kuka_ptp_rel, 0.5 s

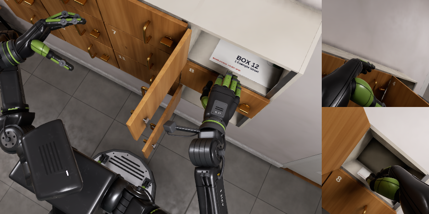R joints 12 120 28 114 99 -50 38, 434 -295 1383, 53 7 -84, 84 12 54, 14, tips 44 72 101, 20 95 126, 4 106 125, -12 106 122, -27 98 105. L joints 107 37 -25 120 72 -84 107, 321 70 1533, 30 -92 -25, -89 -17 -42, 96, tips 15 12 123, 21 -106 124, 4 -106 125, -13 -107 122, -28 -104 102. Torso joints 454. Camera 112 -298 2163, 26 15 -95, 48 -88 -1

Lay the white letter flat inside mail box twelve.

R: PTP_REL {A1 -6.85, A2 1.55, A3 -1.12, A4 -3.65, A5 -3.42, A6 5.42, A7 0.81}
R: GRIP(11.6)
R: SET_thumb({thumb_x 14.4, thumb_y 7.3, thumb_z -16.2})
R: SET_index({index_x 1.1, index_y 10.4, index_z -2.2})
R: SET_little({little_x -0.9, little_y 4.8, little_z -3.0})
L: PTP_REL {A1 -0.08, A2 0.00, A3 -0.01, A4 -0.04, A5 -0.03, A6 0.05, A7 -0.06}
